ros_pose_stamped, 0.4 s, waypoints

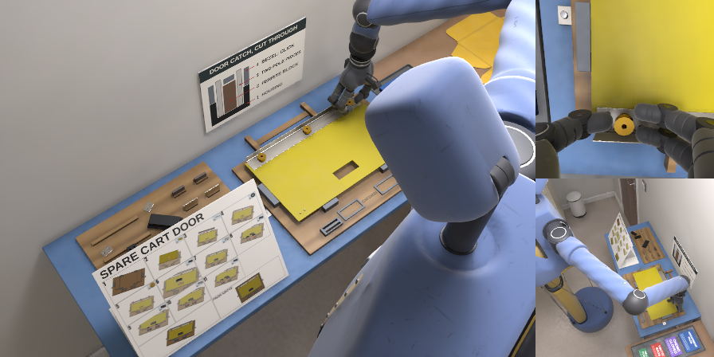R 583 -744 37, 1 1 -100, 25 97 1, 26, tips 0 -26 159, 15 20 159, -15 25 160. Base. Camera 17 407 1402, 36 -46 -81, -79 -62 1
pose: {position: {x: 0.5829, y: -0.7442, z: 0.0373}, orientation: {x: 0.125, y: 0.992, z: 0.004, w: 0.006}}
gripper: {position: 0.0260}
thumb: {thumb_x: 0.0000, thumb_y: -0.0260, thumb_z: 0.1588}
index: {index_x: 0.0152, index_y: 0.0201, index_z: 0.1594}
middle: {middle_x: -0.0152, middle_y: 0.0248, middle_z: 0.1605}
base: {forward: 0.0000, left: 0.0000, turn_left: 0.000}

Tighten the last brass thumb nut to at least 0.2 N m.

pose: {position: {x: 0.5810, y: -0.7431, z: 0.0378}, orientation: {x: 0.125, y: 0.992, z: 0.000, w: 0.002}}
gripper: {position: 0.0287}
thumb: {thumb_x: 0.0000, thumb_y: -0.0259, thumb_z: 0.1589}
index: {index_x: 0.0152, index_y: 0.0237, index_z: 0.1598}
middle: {middle_x: -0.0152, middle_y: 0.0256, middle_z: 0.1604}
